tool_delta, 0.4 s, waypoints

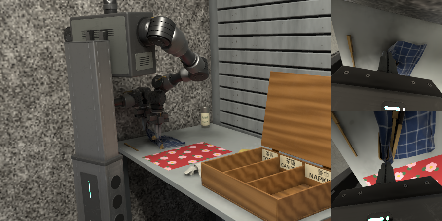R -72 559 2011, -3 100 6, 89 0 45, 2. L -148 562 2184, 0 100 0, 89 0 46, 2. Base. Camera 639, -1 21 98, 100 6 0

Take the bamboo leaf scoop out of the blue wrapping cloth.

R501512501500501501498 L499508500500501501498 B500500500
